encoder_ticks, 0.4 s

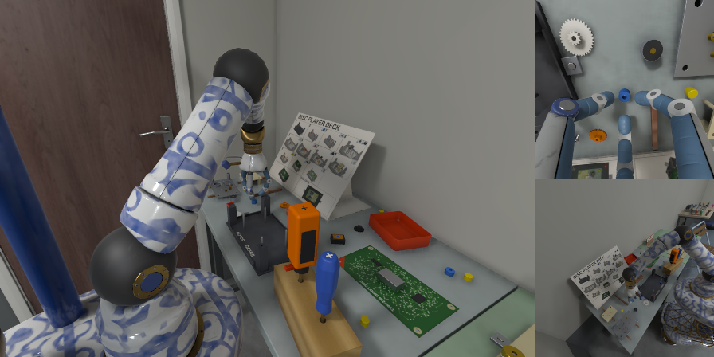R joints -9 40 40 89 -28 61 15, 472 300 40, 0 1 -100, 76 65 0, 31, tips 0 -24 146, 20 11 146, -20 12 146. Torso joints 466. Base. Camera 36 -347 437, 56 73 -40, 79 -61 0
1947,2500,2506,3063,1731,2744,2224,31,0,-24,146,20,11,146,-20,12,146,466,0,0,2048

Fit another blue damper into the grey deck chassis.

1940,2517,2493,3082,1718,2710,2236,31,0,-24,146,21,11,146,-20,12,146,466,0,0,2048
